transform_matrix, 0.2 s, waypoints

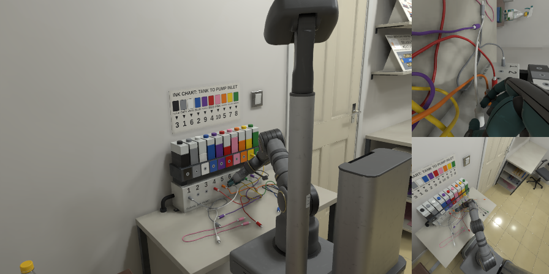R 586 -187 65, 66 -1 -75, 1 100 0, 12, tips 15 22 91, 14 57 91, 5 37 62. Base. Camera -467 707 696, 79 -56 -26, -59 -81 -5
matrix: -0.752 0.010 0.659 0.586 0.006 1.000 -0.008 -0.187 -0.659 -0.002 -0.752 0.065; gripper: 0.012; thumb: 0.015 0.022 0.091; index: 0.014 0.057 0.091; middle: 0.005 0.037 0.062
base: 0.000 0.000 0.000

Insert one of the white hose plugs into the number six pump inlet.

matrix: -0.752 0.009 0.659 0.586 0.005 1.000 -0.008 -0.186 -0.659 -0.002 -0.752 0.065; gripper: 0.010; thumb: 0.015 0.025 0.091; index: 0.014 0.055 0.092
